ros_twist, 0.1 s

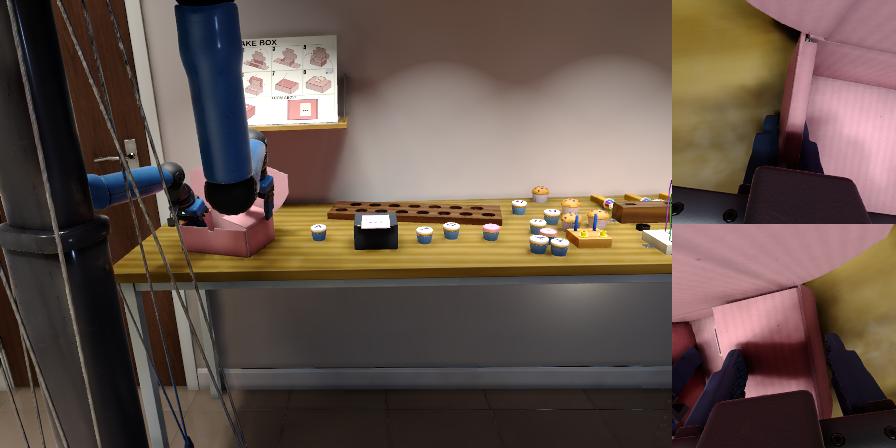R 485 -30 109, 36 24 -90, 0 -97 -26, 70. L 483 167 25, 45 1 -89, 0 -100 -1, 13. Base. Camera -672 -720 493, 89 34 -31, 35 -94 -4

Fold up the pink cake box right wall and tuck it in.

right_twist: {linear: {x: -0.001, y: 0.033, z: -0.060}, angular: {x: -0.13, y: -0.03, z: 0.03}}
right_gripper: {position: 0.073}
left_twist: {linear: {x: 0.000, y: 0.000, z: 0.000}, angular: {x: 0.00, y: 0.00, z: 0.00}}
left_gripper: {position: 0.000}
cmd_vel: {linear: {x: 0.000, y: 0.000}, angular: {z: 0.00}}
